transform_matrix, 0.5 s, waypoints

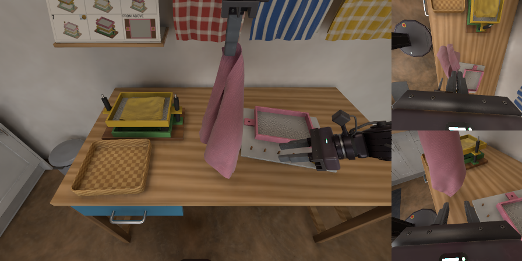R 432 -264 179, 29 75 -59, 93 -36 0, 36. L 471 -69 464, 16 -3 -99, 98 -10 16, 2. Base. Head 0 47. Camera 134 -4 595, 68 0 -73, 0 -100 0
right matrix: 0.216 0.932 0.292 0.432 0.548 -0.363 0.754 -0.264 0.808 -0.003 -0.589 0.179; gripper: 0.036
left matrix: 0.103 0.982 0.161 0.471 0.995 -0.099 -0.027 -0.069 -0.011 0.163 -0.987 0.464; gripper: 0.002
base: 0.000 0.000 0.000
head: -0.001 0.820

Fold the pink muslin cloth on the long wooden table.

right matrix: 0.217 0.922 0.322 0.431 0.508 -0.388 0.769 -0.255 0.834 -0.003 -0.552 0.181
left matrix: 0.367 0.915 0.168 0.474 0.930 -0.365 -0.039 -0.062 0.026 0.170 -0.985 0.466; gripper: 0.000
